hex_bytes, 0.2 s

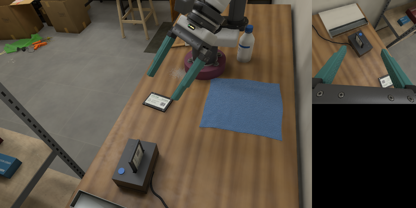R -31 319 353, -62 71 -34, -57 -11 81, 80. Camera 602, -11 73 67, 99 15 0

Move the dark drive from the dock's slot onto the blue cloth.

84176D9346C282B938000
